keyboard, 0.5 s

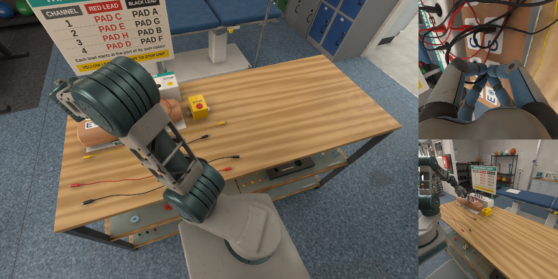R -375 580 508, -16 85 50, -49 37 -79, 7, tips 0 -16 156, 10 0 155, 0 10 155, -16 0 156. Base. Head -18 56. Camera 1526, 0 83 56, 100 0 0

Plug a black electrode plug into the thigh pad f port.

> f5 w2 x7 thumb 0 4 -3 index -6 0 -5 middle 0 -6 -5 ring 7 0 -5
